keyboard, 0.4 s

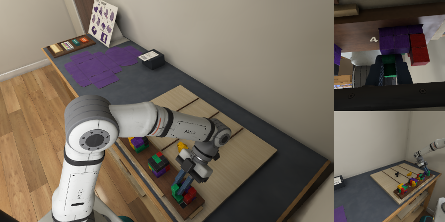R -5 648 316, -56 71 -43, 61 0 -79, 18. Camera 725, -4 69 73, 100 6 0

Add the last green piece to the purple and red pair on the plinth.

> a1 f7 s1 x7
